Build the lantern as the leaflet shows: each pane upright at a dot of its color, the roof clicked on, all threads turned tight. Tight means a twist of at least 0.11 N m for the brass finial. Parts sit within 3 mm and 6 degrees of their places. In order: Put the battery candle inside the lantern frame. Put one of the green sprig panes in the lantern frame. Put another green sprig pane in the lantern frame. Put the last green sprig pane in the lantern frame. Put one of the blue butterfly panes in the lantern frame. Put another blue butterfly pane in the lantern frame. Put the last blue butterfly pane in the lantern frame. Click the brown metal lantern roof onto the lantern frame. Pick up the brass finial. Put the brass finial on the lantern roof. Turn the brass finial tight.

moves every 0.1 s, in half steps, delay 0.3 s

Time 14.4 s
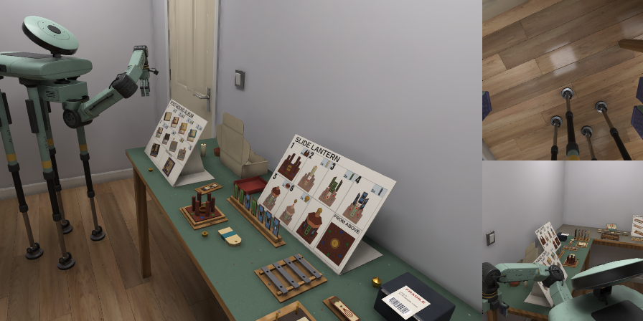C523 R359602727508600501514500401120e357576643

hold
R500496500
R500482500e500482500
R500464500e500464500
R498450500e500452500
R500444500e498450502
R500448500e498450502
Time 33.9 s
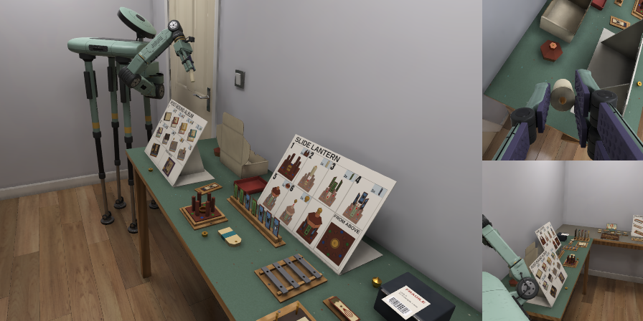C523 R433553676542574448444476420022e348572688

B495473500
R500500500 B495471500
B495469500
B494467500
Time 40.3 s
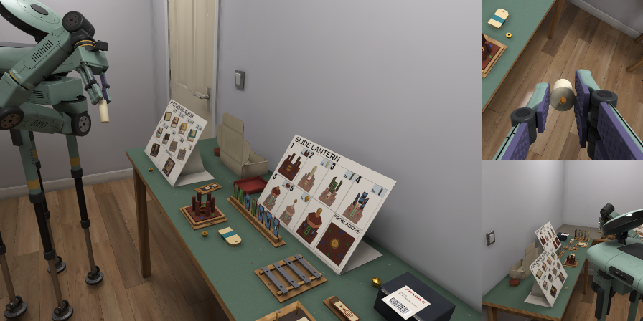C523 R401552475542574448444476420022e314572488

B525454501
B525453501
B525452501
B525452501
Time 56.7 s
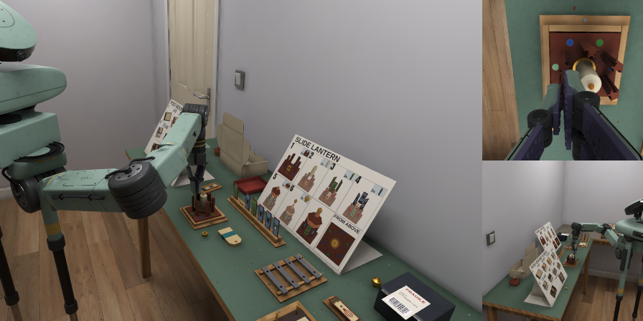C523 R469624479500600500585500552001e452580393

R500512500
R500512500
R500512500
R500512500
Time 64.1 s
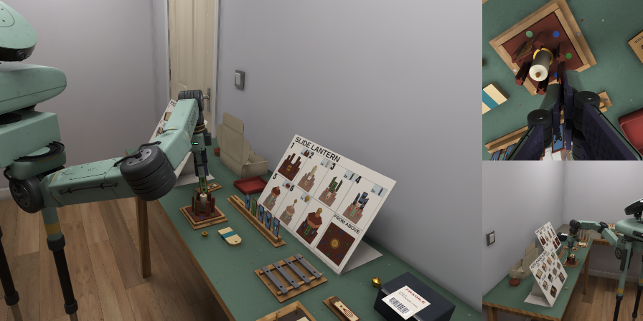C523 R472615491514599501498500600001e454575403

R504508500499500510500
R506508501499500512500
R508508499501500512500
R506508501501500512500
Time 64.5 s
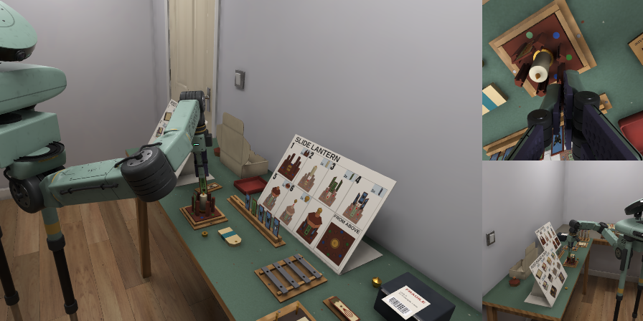C523 R473616491512599500497500600001e455576403

R506508501499500510500
R506510501499500508500
R504510500499500506500
R502510500
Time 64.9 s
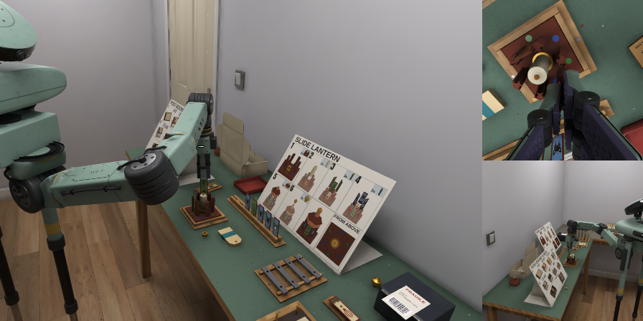C523 R474618491504600501498499600001e456578404

R502512500
R500512500
R500512500
R500512500
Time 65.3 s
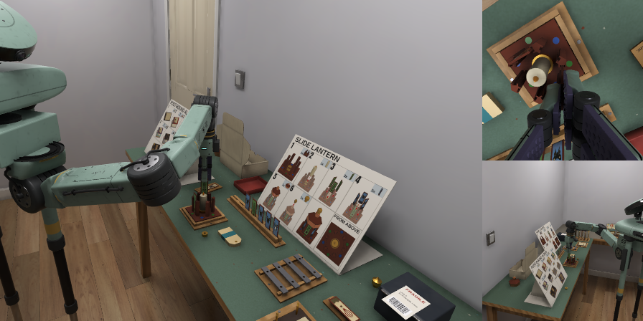C523 R475620491500600500498500600001e457580405

R500512500
R500512500
R500510500
R500510500
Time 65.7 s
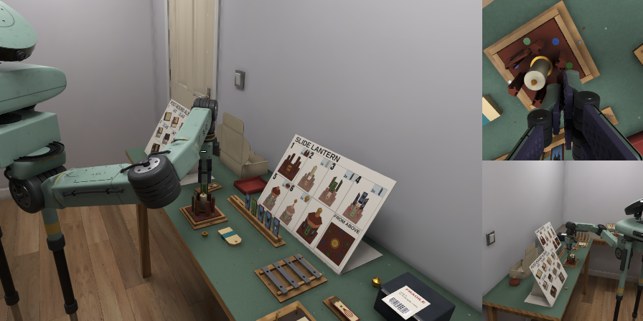C523 R475622491500600500498500600001e457581405

R500512500
R500512500
R500512500
R500512500
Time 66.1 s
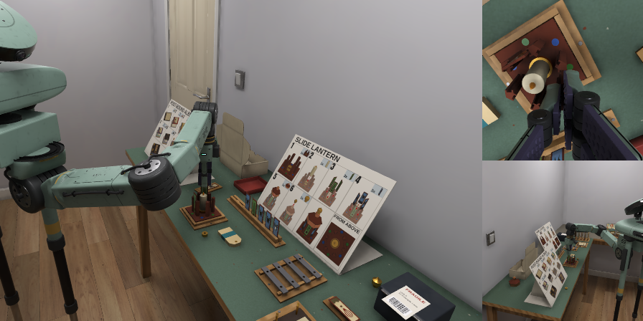C523 R475625491500600500498500600001e457582404

R500512500
R500512500
R500512500
hold
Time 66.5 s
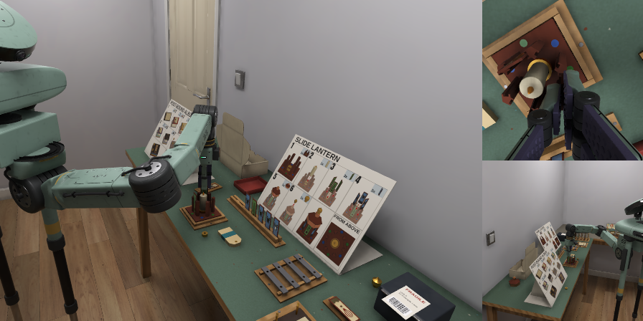C523 R475627491500600500498500600001e457584404

R500502500
hold
hold
R500502500500500500510
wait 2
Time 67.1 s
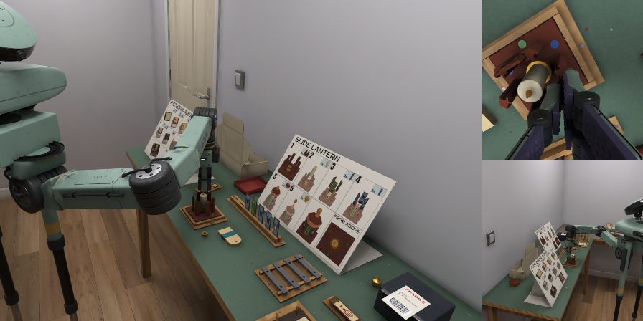C523 R475629491500600500498500600001e457585404

hold
R500494500
R500478500
R508462499500506500500
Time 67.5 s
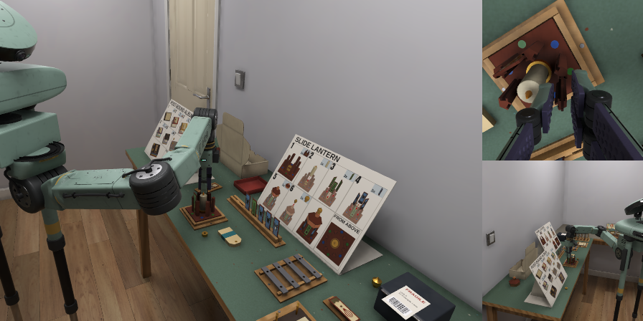C523 R475629491500600500498500600016e458585404

R529456493500520500500
R555462486500536500500
R577476482500552500500
R589492481500562500500
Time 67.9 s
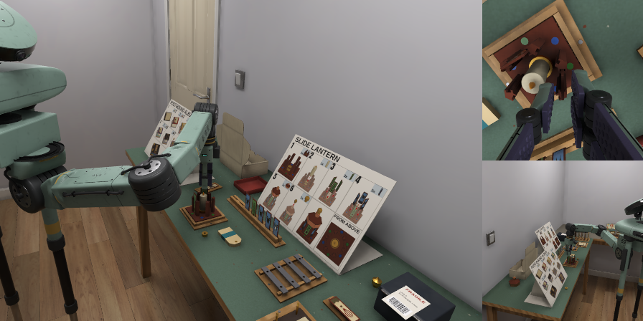C523 R476624491500600500501500600016e457583404

R592500479500564500500
R596502476500566498500
R592502479500564498500
R590504479500562498500
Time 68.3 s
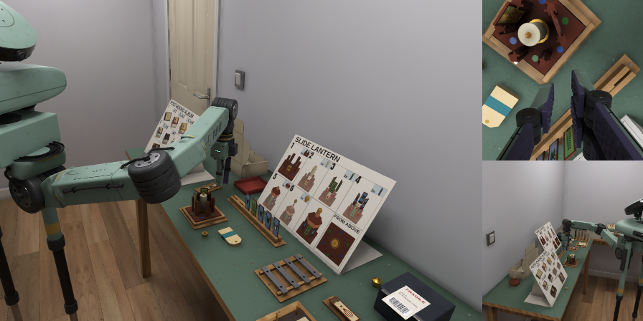C523 R492620487499600500538500592016e457579406

R583512482500556498500
R567526485500544498500
R541542492500528498500
R521550494500514498500
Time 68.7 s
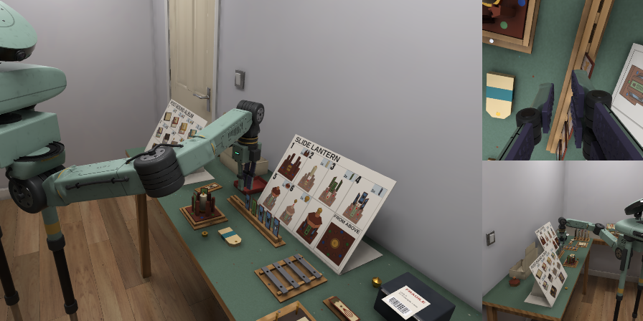C523 R511620482499600500575501566016e458578411

R508548497
R502536500
hold
R500504500
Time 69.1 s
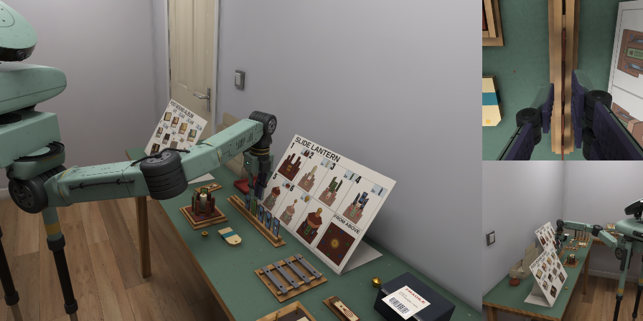C523 R519629481499600500586501552016e460582415

hold
hold
R500500500500500500484
hold
hold
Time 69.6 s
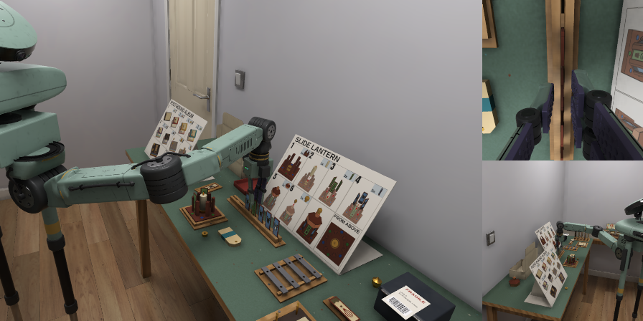C523 R519632481500600500585500552016e460584414

hold
hold
hold
hold
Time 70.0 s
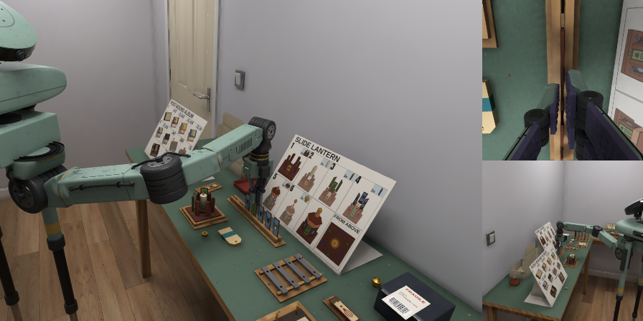C523 R519632481500600500585500552002e460584414

hold
R500496500
R500480500
R500458500
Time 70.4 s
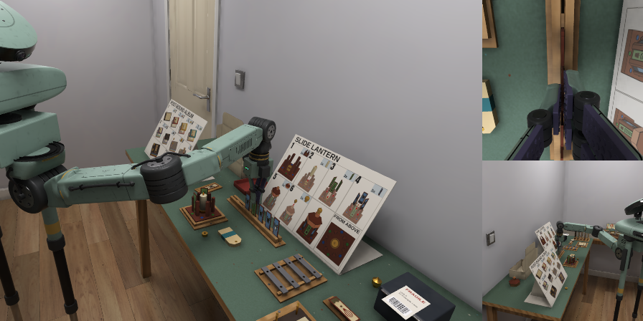C523 R519632481500600500585500552001e460584414

R500434500
R496420500500502500500
R490416501498508500500
R478426502496518502500
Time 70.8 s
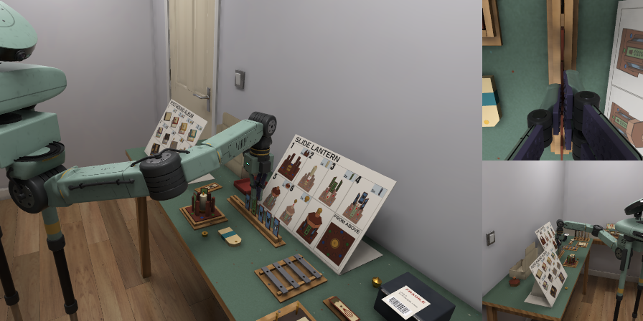C523 R519626481500600500585500552001e460582414

R456446502496536502500
R440472500494550503500
R430488501492558503500
R428496503492560503500
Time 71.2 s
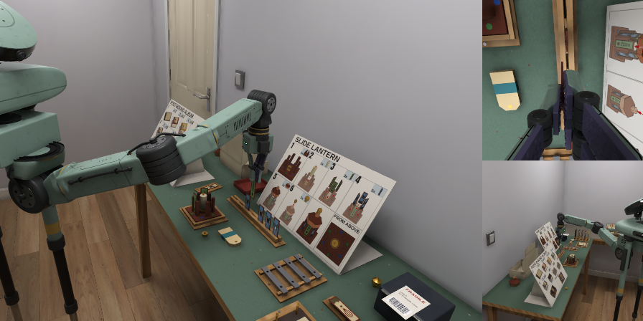C523 R516610481499600499590501544001e458574418

R426502502490562501500
R424502502490562501500
R426500502490560501500
R430504501492558501500
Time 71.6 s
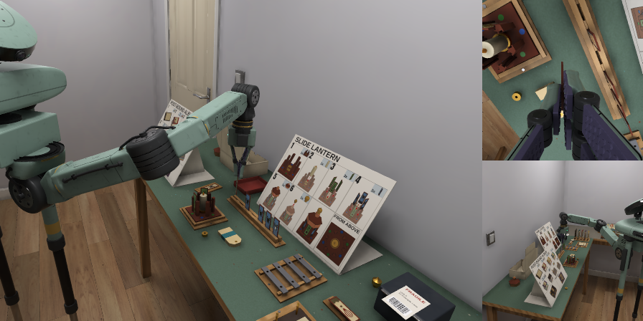C523 R501607481497600494600503503001e454568413

R444514502492548501500
R460524502494534501500
R478530502498518500500
R492528501500506500500
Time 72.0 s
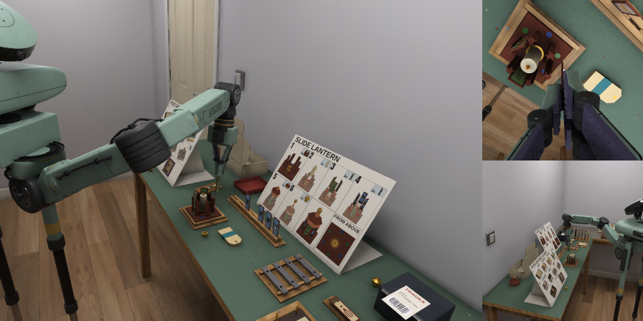C523 R486608481495599489593501462001e450562409

R500516498
hold
hold
hold
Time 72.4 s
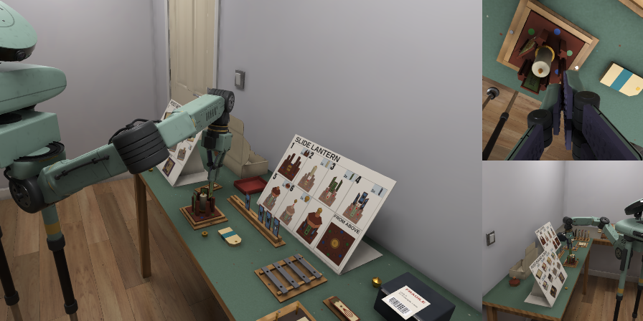C523 R482614482493599488588500452001e450562407

R500504502
R500508502
R502508502
R502504504
R502502504
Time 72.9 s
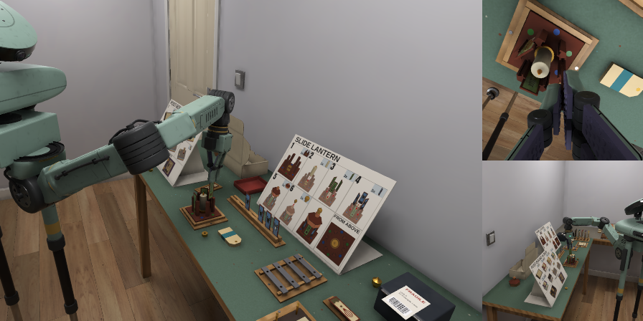C523 R483614482493599488588500452001e450562407

R502502504
R500504502502500498500
R498506500506500495500e505516485
R498508496508500495500e503526474
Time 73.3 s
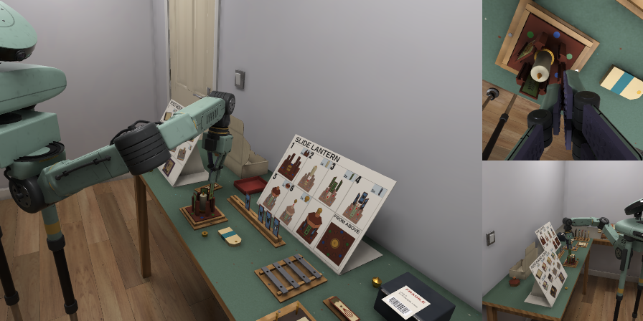C523 R483615482493599488588500452001e450563408

R497510494510500495500e501524470
R497508492512500495500e499522466
R497506494512500495500
R497508494510500495500
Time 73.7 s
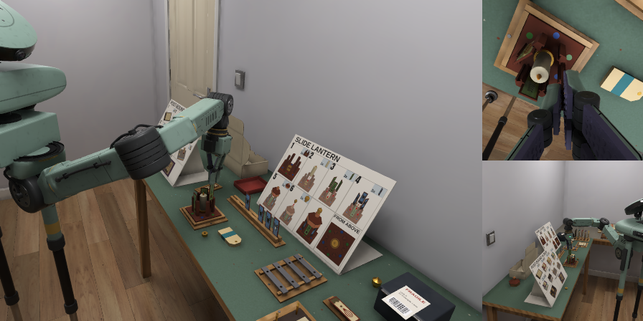C523 R483616482495599490588499452001e451566405

R497508494508500495500
R498510496506500497500
R498510498
R500512500502500500500
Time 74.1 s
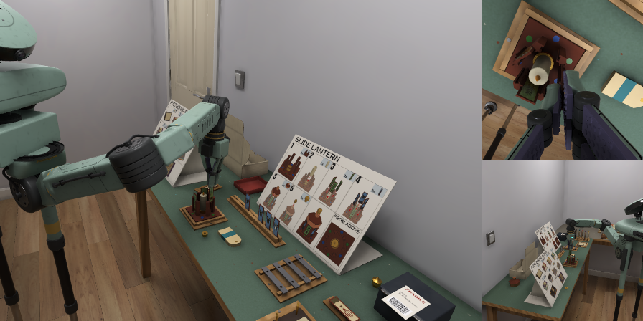C523 R482618480499600497588500452001e450569399

R500512500
R500512500
R500512500
R500512500
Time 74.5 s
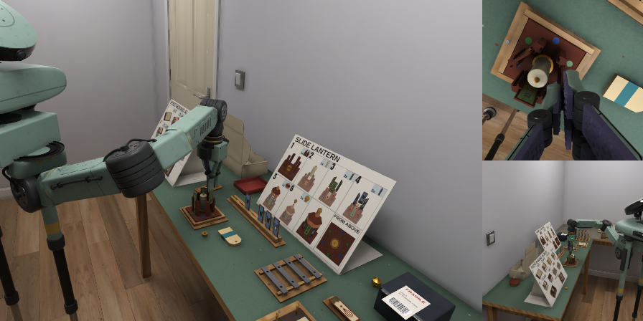C523 R482620480500600500588500452001e450570396

R500512500
R500512500
R500512500
R500512500
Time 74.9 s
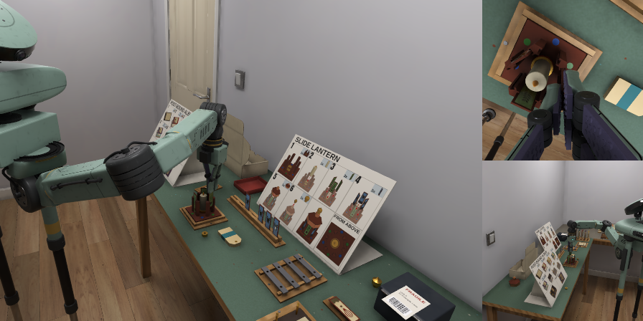C523 R482622480500600500588500452001e450572396

R500510500
R500510500
R500512500
R500512500
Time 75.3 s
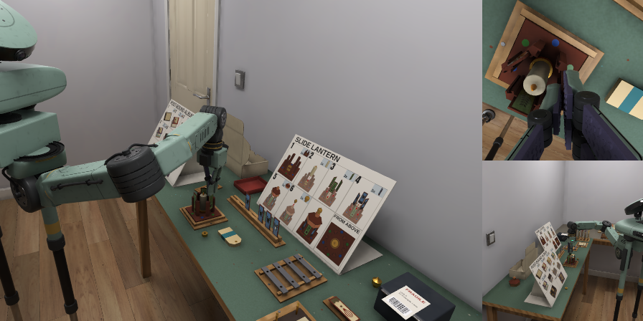C523 R482625480500600500588500452001e450573395

R500512500
R500512500
R500510500
hold
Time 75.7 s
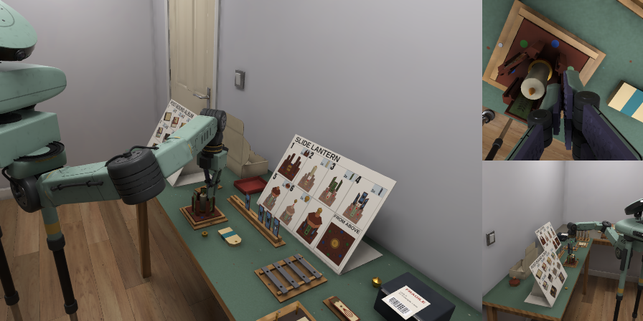C523 R482627480500600500588500452001e451574395

hold
R500502500500500500510
hold
hold
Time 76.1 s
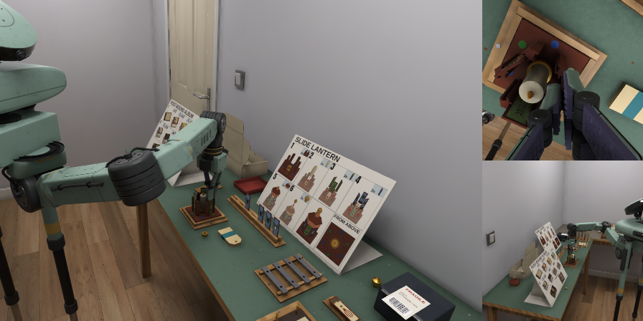C523 R482629480500600500588500452001e451574395

hold
R500490500
R500472500
R510460503500490500500
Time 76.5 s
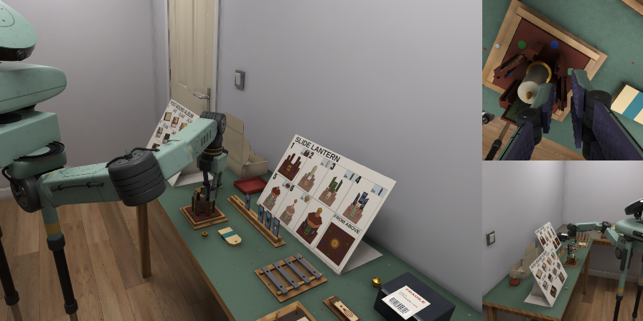C523 R482629480500600500588500452016e451575395

R527456507500474500500
R546464515500458500500
R558484518500446500500
R562498520500440500500
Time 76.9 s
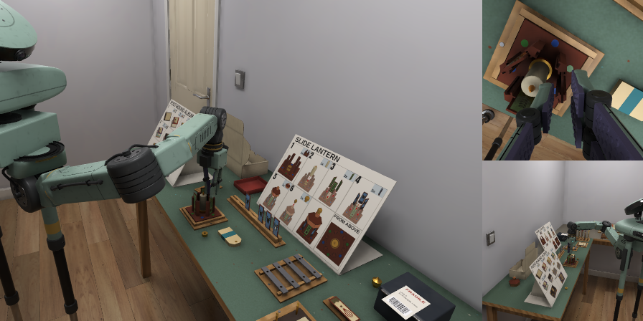C523 R482624480500600500589500454016e450573396

R566502519500438500500
R567500521500438498500
R567500521500438498500
R562506520500440498500
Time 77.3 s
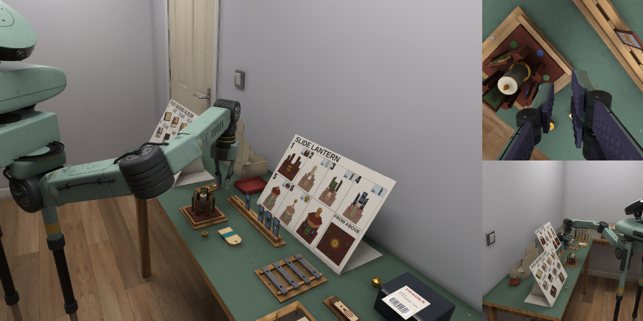C523 R493620483499600501599501488016e454575403

R558518518500444498500
R546534513500458498500
R529544507500474498500
R513548505500488498500
